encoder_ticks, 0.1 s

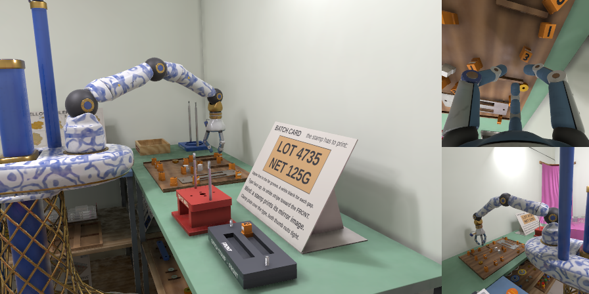R joints -24 63 -6 57 6 61 34, 635 217 81, 0 -1 -100, 96 -28 0, 34, tips 0 -25 146, 22 13 147, -22 13 146. Torso joints 577. Base. Camera 104 -1452 422, 31 93 -18, 95 -32 -3
1778,2762,1977,2694,2116,2743,2440,34,0,-25,146,22,13,147,-22,13,146,577,0,0,2048

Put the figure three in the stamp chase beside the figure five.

1765,2806,1985,2612,2109,2777,2430,34,0,-24,146,21,12,147,-22,13,147,577,0,0,2048
